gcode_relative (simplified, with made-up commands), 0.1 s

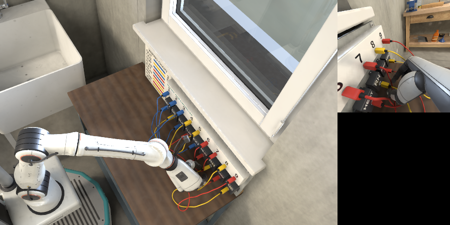R 678 -349 67, 65 13 -75, -4 -98 -20, 10, tips 21 44 177, 22 89 178, 9 61 105, -14 58 94, -31 55 84. Base. Camera 226 -631 1248, 35 43 -83, 83 -56 7

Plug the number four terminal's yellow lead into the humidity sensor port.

G91 G1 X0.0 Y0.0 Z0.0 A0.0 B0.0 C0.0 S4.4
M100 (thumb) 0.0 3.0 0.0
M100 (index) 0.3 -2.7 0.1
